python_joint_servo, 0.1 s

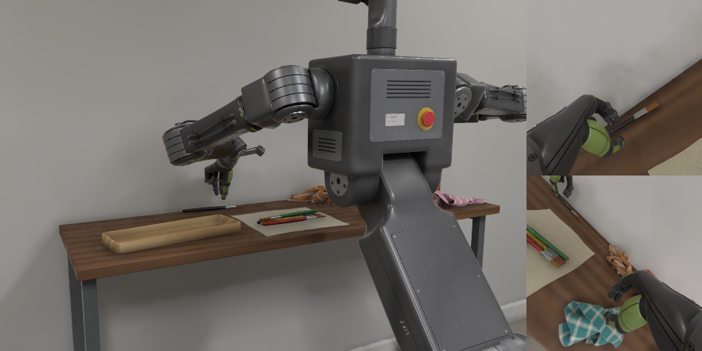R joints 28 85 -39 134 53 -57 46, 386 -300 129, 0 0 -100, 99 17 0, 25, tips 15 27 124, 24 66 126, 7 67 125, -10 40 66, -21 39 60. L joints 65 29 -78 82 26 -58 65, 643 123 67, 21 -1 -98, -98 2 -21, 24, tips 14 -27 124, 24 -66 125, 6 -66 126, -10 -40 66, -21 -39 60. Torso joints 405. Base. Camera -835 729 376, 88 -45 -16, -46 -89 0
right.servo_j([0.488, 1.484, -0.688, 2.341, 0.927, -0.993, 0.811])
right.gripper.move(0.025)
right.move_thumb(0.015, 0.027, 0.124)
right.move_index(0.024, 0.066, 0.126)
right.move_middle(0.007, 0.067, 0.125)
right.move_ring(-0.010, 0.040, 0.066)
right.move_little(-0.021, 0.039, 0.060)
left.servo_j([1.136, 0.511, -1.370, 1.425, 0.449, -1.004, 1.127])
left.gripper.move(0.024)
left.move_thumb(0.014, -0.027, 0.124)
left.move_index(0.024, -0.066, 0.125)
left.move_middle(0.006, -0.066, 0.126)
left.move_ring(-0.010, -0.040, 0.066)
left.move_little(-0.021, -0.039, 0.060)
torso.move(0.405)
base.move(0.000, 0.000, 0.000)

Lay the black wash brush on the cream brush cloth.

right.servo_j([0.489, 1.485, -0.688, 2.342, 0.928, -0.993, 0.811])
right.move_middle(0.007, 0.068, 0.125)
right.move_ring(-0.010, 0.041, 0.066)
left.servo_j([1.140, 0.483, -1.394, 1.297, 0.452, -0.891, 1.102])
left.move_thumb(0.015, -0.027, 0.124)
left.move_index(0.024, -0.066, 0.126)
